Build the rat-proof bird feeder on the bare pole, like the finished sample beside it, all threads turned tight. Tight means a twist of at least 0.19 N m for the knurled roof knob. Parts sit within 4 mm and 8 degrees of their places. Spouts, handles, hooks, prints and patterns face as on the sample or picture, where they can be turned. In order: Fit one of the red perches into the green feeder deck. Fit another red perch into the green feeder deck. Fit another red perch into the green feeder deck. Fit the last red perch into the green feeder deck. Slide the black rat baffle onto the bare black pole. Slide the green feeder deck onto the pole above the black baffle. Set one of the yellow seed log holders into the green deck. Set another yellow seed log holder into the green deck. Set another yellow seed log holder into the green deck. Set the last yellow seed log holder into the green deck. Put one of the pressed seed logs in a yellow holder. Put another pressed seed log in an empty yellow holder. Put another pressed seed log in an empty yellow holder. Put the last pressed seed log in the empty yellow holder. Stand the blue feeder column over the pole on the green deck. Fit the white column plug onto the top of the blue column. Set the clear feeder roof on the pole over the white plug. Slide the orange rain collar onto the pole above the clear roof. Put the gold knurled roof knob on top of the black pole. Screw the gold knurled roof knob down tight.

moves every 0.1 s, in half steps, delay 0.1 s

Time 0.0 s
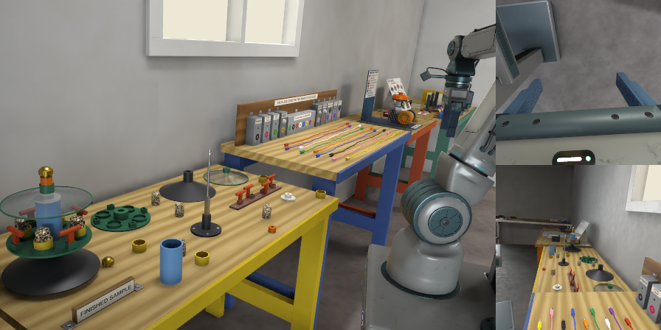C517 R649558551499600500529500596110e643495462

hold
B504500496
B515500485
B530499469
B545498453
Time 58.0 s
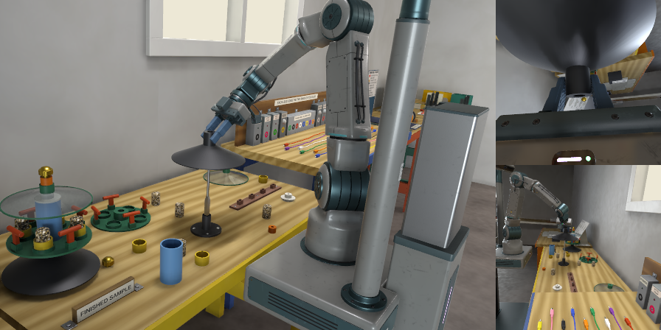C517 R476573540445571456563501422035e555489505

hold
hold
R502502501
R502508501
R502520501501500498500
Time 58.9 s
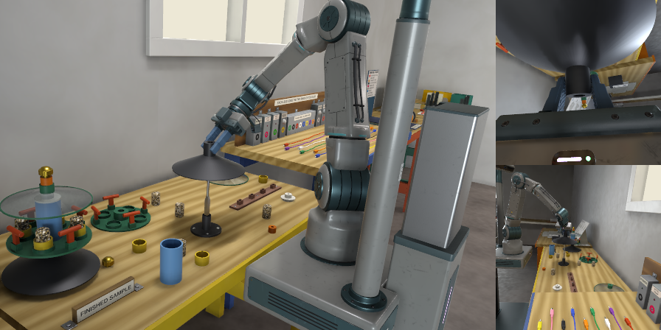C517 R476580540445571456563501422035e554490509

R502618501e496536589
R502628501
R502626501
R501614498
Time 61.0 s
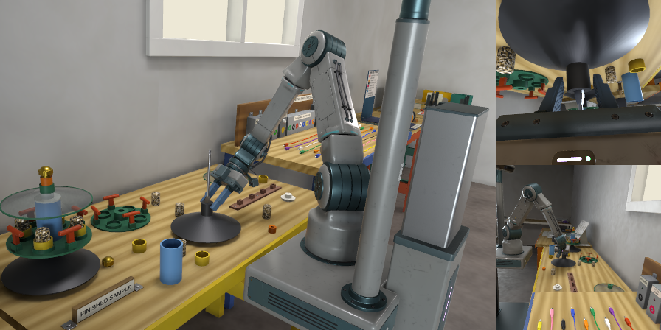C517 R479623543446572456563500422043e551507542

R519436551
R489454547503500499500
R453474539
R420496530501500496500
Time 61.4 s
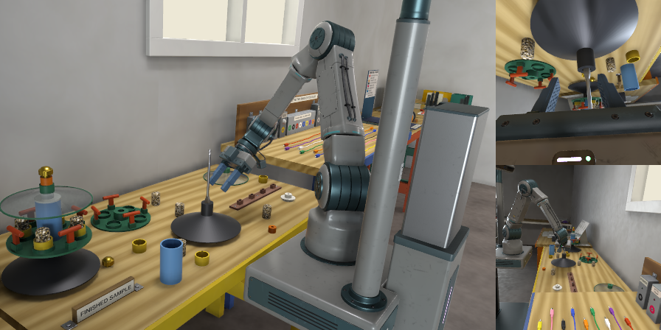C517 R483611552446572457563501422056e554502535

R394516522501500496500e447538539
R379532515503500497500
R375538509503500497500
R375538507503500497500
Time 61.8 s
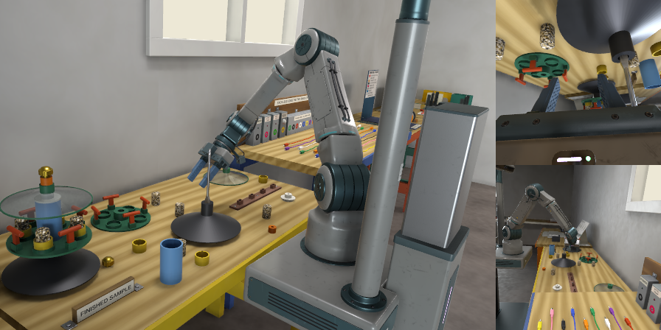C517 R464612557448574457563500422056e544508542

R374538506505500497500
R375532507
R375526507503502499500
R387522503503502499500
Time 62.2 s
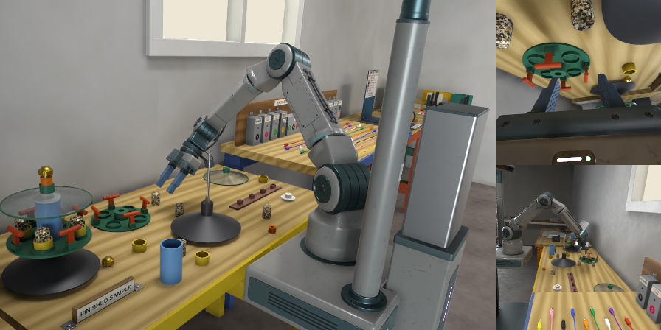C517 R439619558449576459564501423056e526520546

R407524494
R434524491
R463524492
R484516492
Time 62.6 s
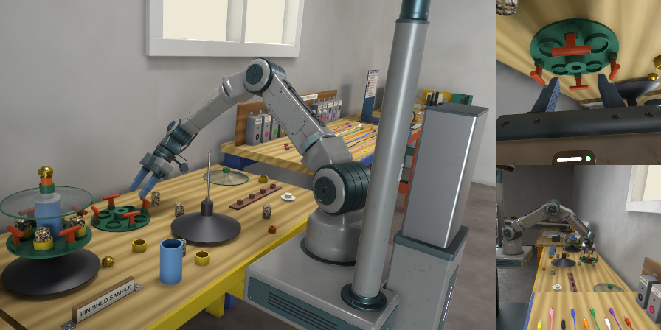C517 R420624558450576459563501423056e513529546

R495508496
hold
hold
hold
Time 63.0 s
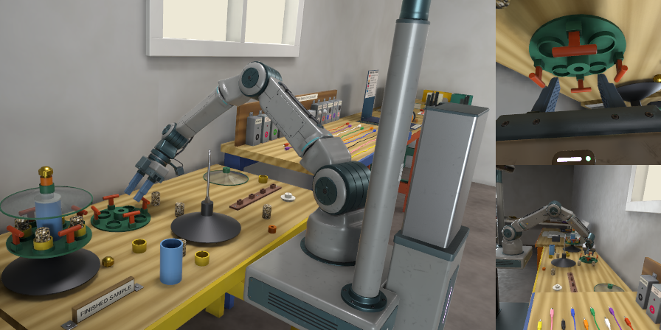C517 R417626557449576460563501422056e511531546

R492512493501500498500
R484526486
R476540477
R473540479
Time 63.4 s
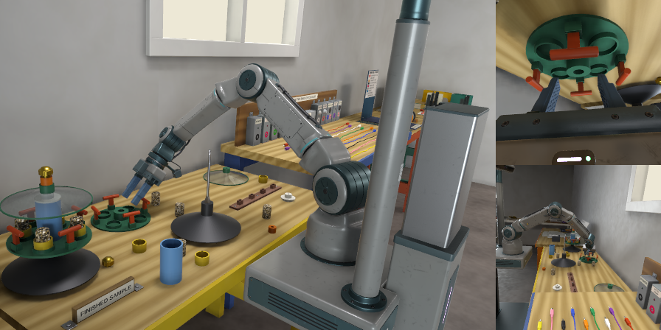C517 R415630555450577460563501423056e509533546

R475538479
R478530482
R487520489
R491510495
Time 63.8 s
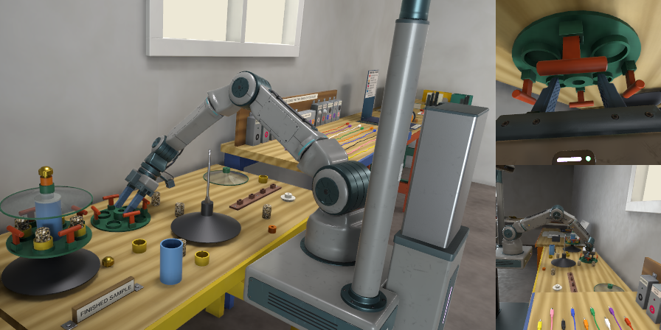C517 R411637551450577460563501423056e504538546

R497506497
hold
hold
R500500500500500500477
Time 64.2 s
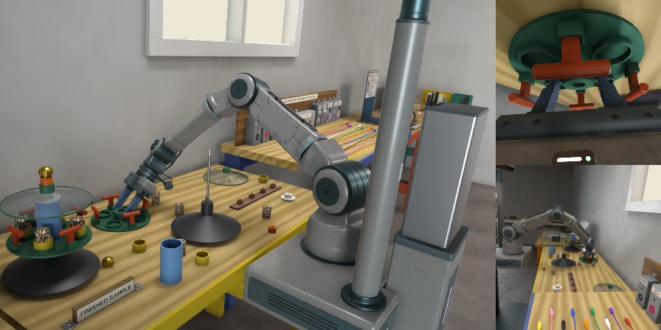C517 R410638551450577460563501423056e503539546

hold
hold
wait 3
R505484504
R508462507
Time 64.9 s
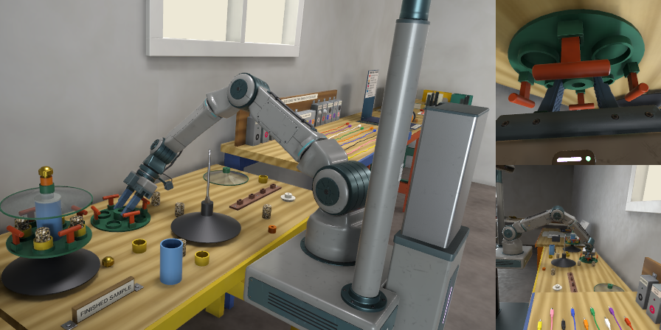C517 R410638551450577460563501423044e503539546

R516428514500498500500
R524400516500496500500
R532382519500494500500
R537374516500492500500e546434482
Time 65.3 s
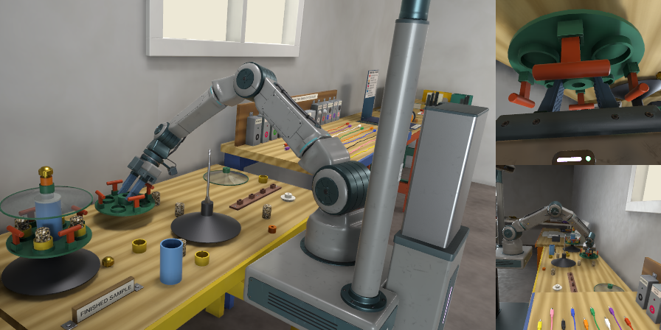C517 R413626553451577460564501423044e507532544

R542374514500488500500
R547374511500488500500
R553376507500486500500
R561380501500486500500
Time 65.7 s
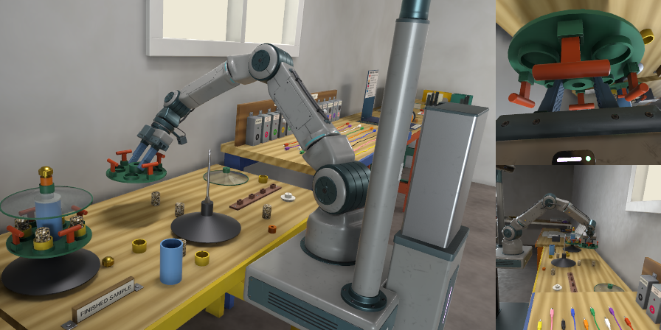C517 R421601556454577457569501428044e516519539

R573388495500486500500
R584398488498486499500
R599414476498486499500
R610430467498486499500
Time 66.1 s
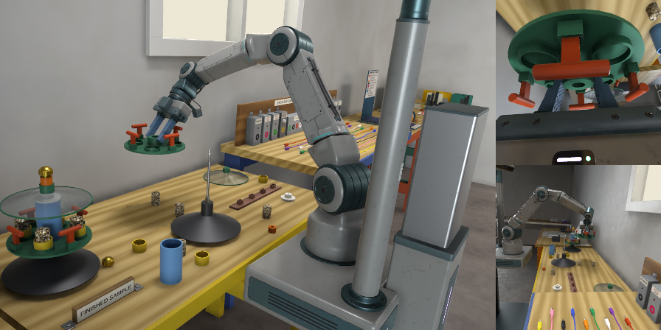C517 R435578555458577453575501434044e527507532

R617444459500488500500
R619456457500488500500
R616472456500490500500
R609488458498492499500
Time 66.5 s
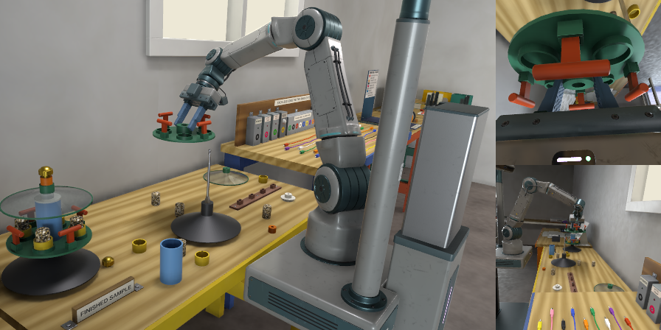C517 R461566546462578449581501442044e541496520

R587512466
R563532477
R534538488
R512530496
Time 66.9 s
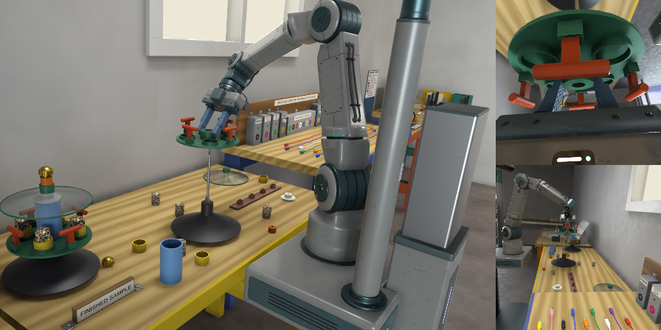C517 R476569540464577448582501443044e549490509

R503518499
hold
hold
hold
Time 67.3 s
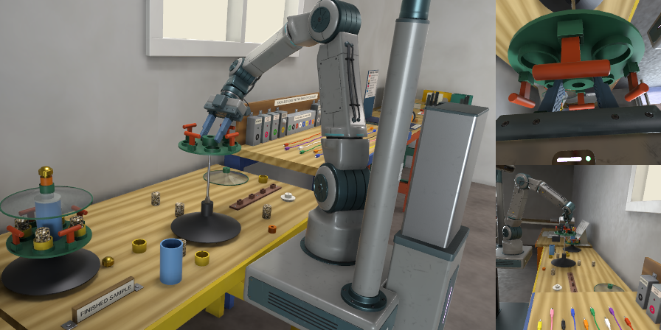C517 R477572540464577448583500444044e549490509

hold
R500500500
R500502500499500502500
R499506502
R499510502
R500512500
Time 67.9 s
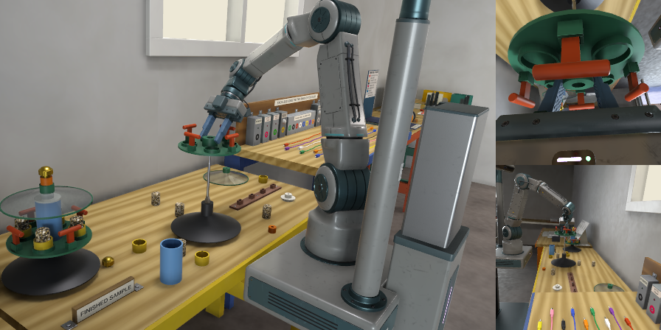C517 R477573540463577448583501444044e549490510

R501512498
R502508501
hold
hold
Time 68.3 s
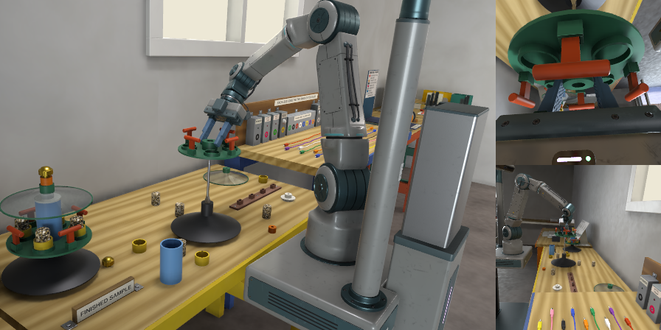C517 R477575540463577448583501444044e549491511

hold
R500510500
R500524500
R500550500
R500572500e494516538
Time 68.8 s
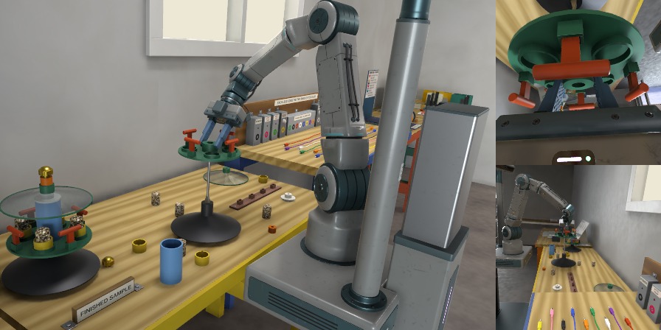C517 R477577540463577448583501444044e548491512

R500598500
R500610500
R500606500
R500590500
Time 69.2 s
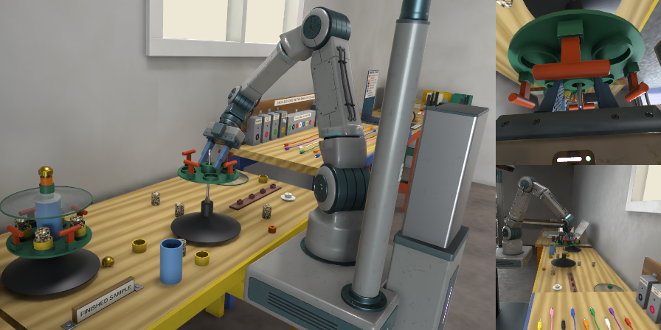C517 R477593541463577448583501444044e546496522

R502562501
R502540501
R500526500
R500524500
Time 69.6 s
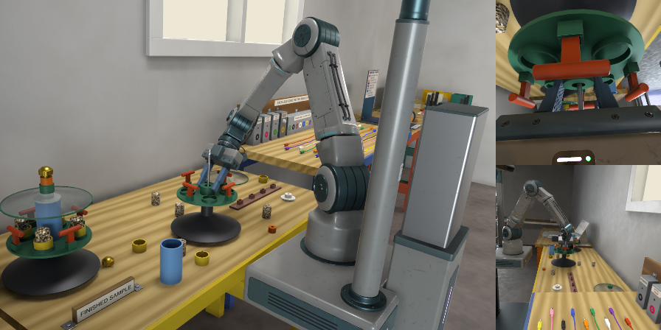C517 R477609541463577448583501444044e543501530

R500522500
R500518500
R499510502
R499504502
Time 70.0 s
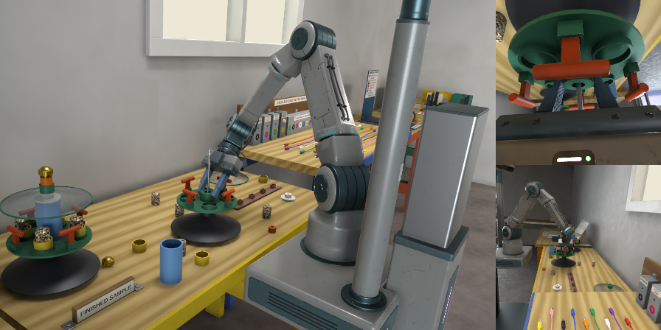C517 R477614540464577448583500444044e541503533

hold
hold
R500500500502500501510
R500500500502500501508
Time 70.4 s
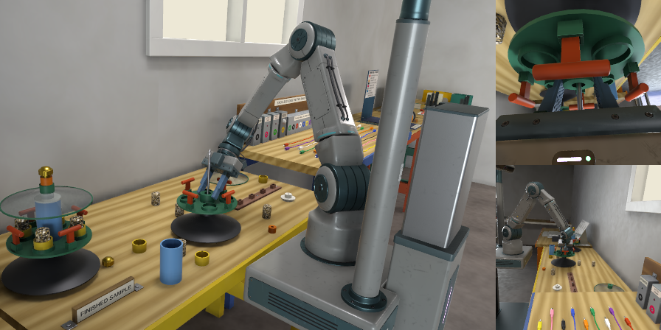C517 R477615541464577448583500444044e541503534

hold
hold
R501496503
R507486511
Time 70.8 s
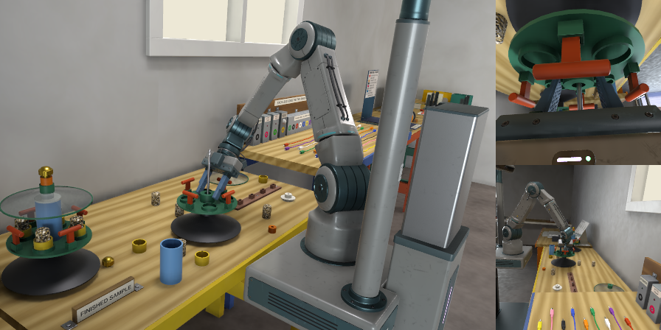C517 R477615541464577448583501444052e541503533

R513468523
R522442543503500497500
R523420556508500494500
R506420557511500493500
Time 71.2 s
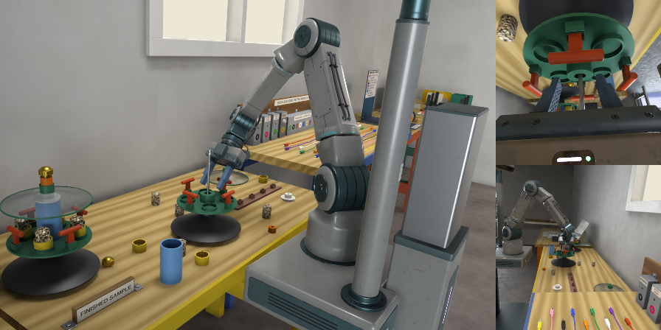C517 R480607547464579449583501444052e543501531

R480434546511500493500
R440462529511500491500
R408486510516500489500
R387510486520500485500
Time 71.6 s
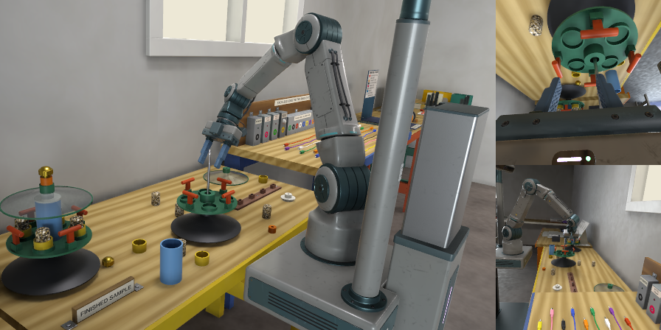C517 R476596555468583455582501443052e543498525

R379526464524500485500
R389534440527500484500e430512477
R403538417527500484500
R427540398527500484500
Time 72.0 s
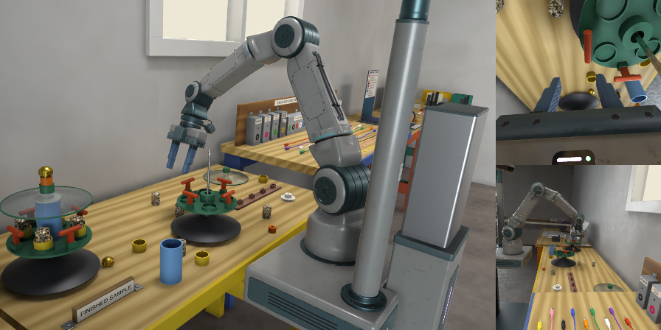C517 R451600546479593470583501444052e529501523

R443542386527500484500
R460544379527502484500
R468552380524502485500
R475570391521500486500
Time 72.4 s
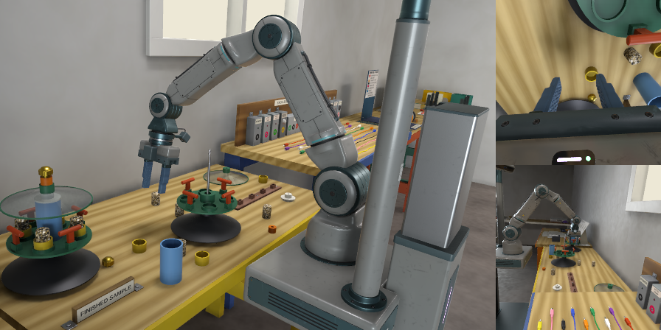C517 R441608526488598485583501444052e517502511

R478586406519500487500
R486592434514500490500
R492586461508500494500
R496566486505500497500
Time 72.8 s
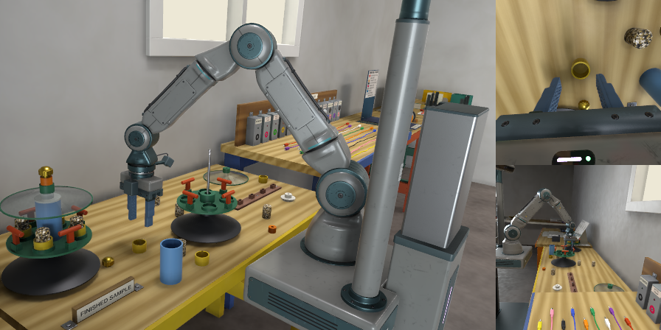C517 R436626506498600499583501444052e504507500

R499542496
R501518498
R502506501
hold
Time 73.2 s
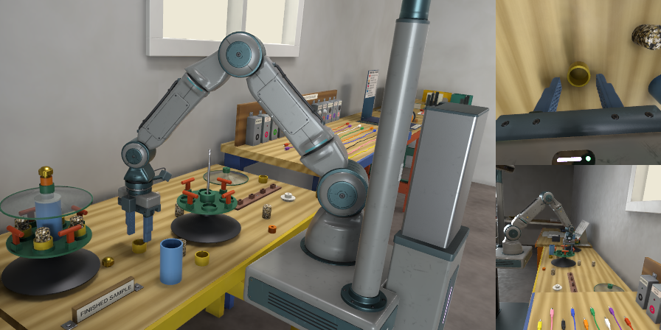C517 R436633505499600500583501444052e498512498

hold
hold
R500512500
R500524500e489514509
R500532500
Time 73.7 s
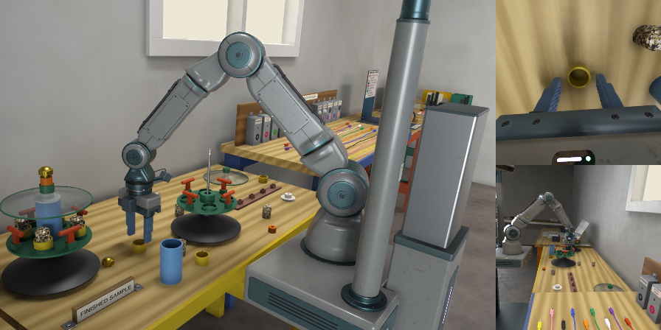C517 R436635505498600500583501444052e497512498

R500528500
R502518501
R500510500
hold
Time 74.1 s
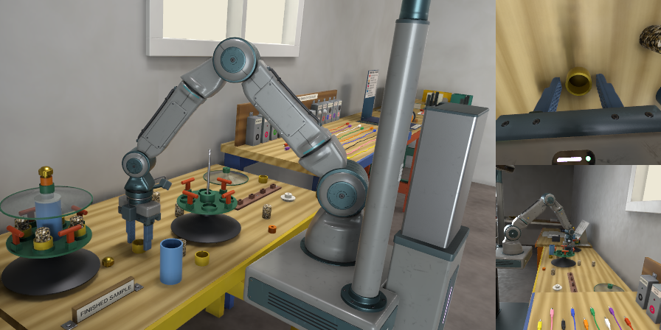C517 R436639505499600500583501444052e495515499

R500502500
hold
R500500500500500500481
R500500500
hold
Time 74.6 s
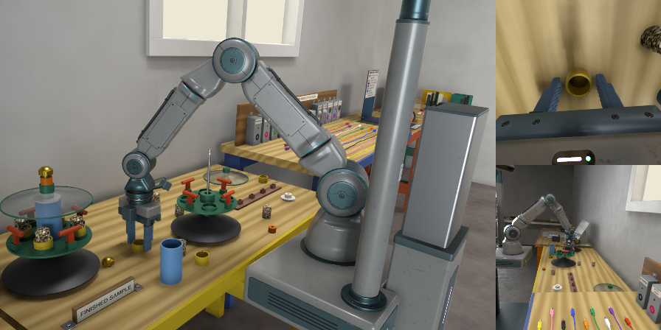C517 R436640505498600500583502444052e494515499

hold
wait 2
R500484500
R499464502
R502430513
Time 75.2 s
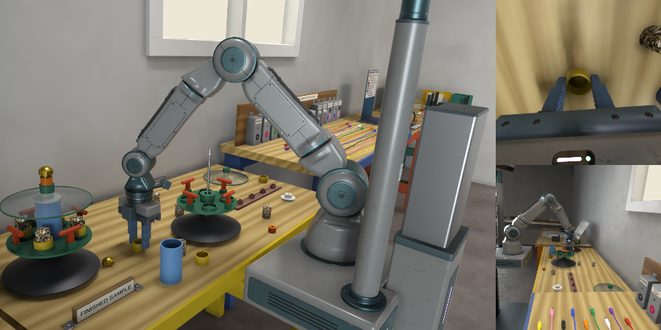C517 R436638505499600500583501444036e495515499

R506404527
R510392552
R516398573
R523414594
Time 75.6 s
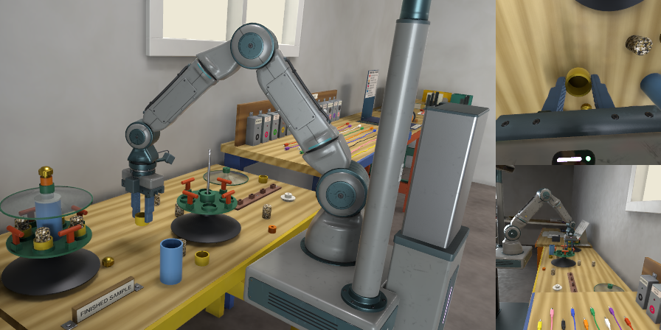C517 R437620512498600501583502444036e504507500

R534426602
R551442595
R566454581
R583476555
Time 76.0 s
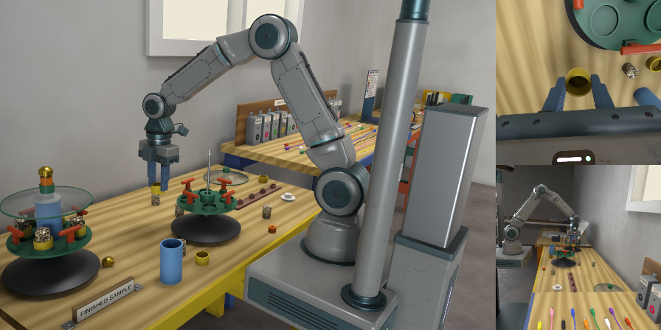C517 R445606531498600500583502444036e514501505

R589496536
R576522519e537484508
R555538512
R528542505
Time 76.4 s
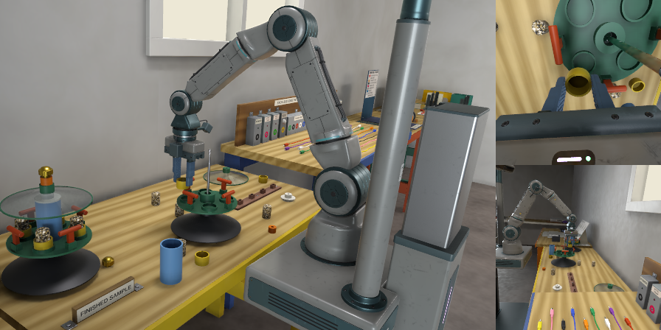C517 R461606538498600501583502444036e525496506

R510532501
R500518500
R500506500
hold
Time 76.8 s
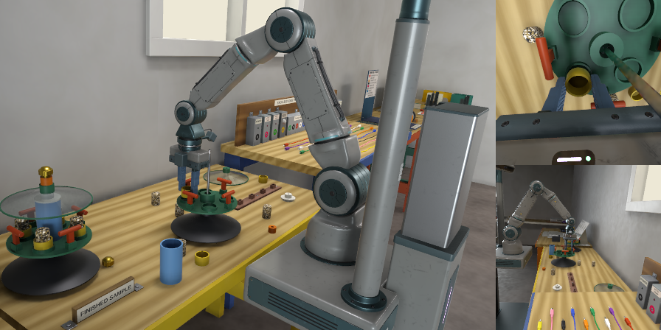C517 R463612539499600501583502444036e524497508

hold
hold
R500502500498500499500
R500504500
R499508502
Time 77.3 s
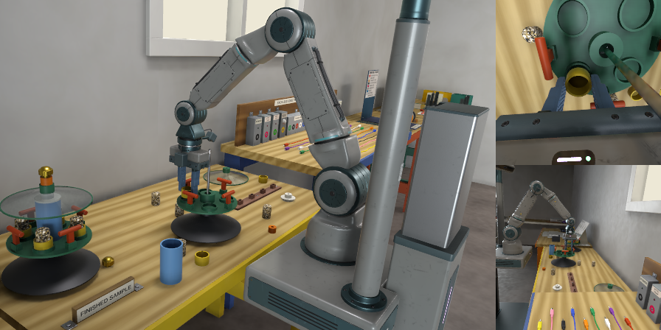C517 R463612538499600500583501444036e524497508

R500510500
R500512500
R500512500
R500512500
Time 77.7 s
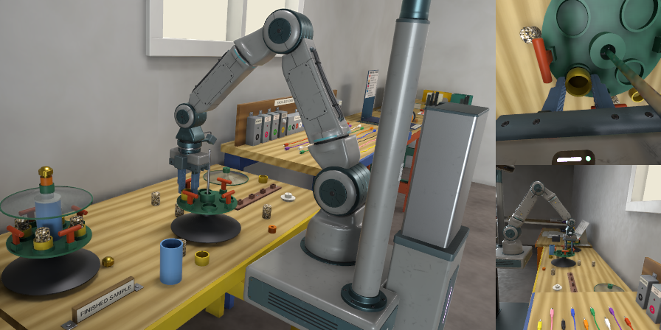C517 R463614539499600500583501444036e523498509

R500508500
R500504500
hold
hold
R500500500500500500510
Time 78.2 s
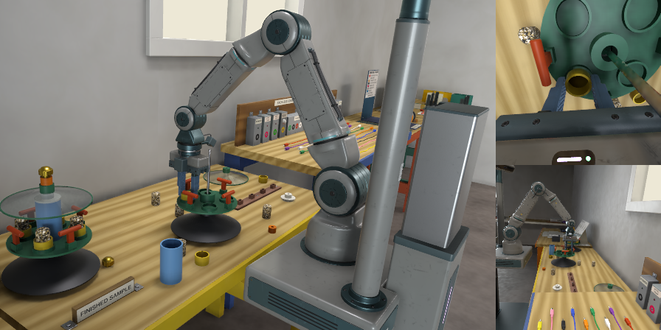C517 R463616539499600500583501444036e522498509

R500500500500500500508
hold
hold
R500496500
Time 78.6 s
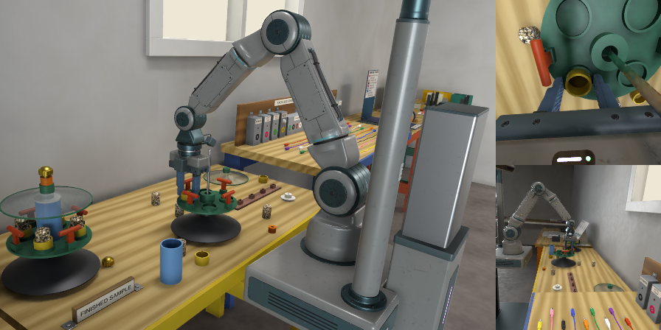C517 R463616539499600500583501444044e522498509

R500482500
R499460502
R499424504
R500394506500500500507
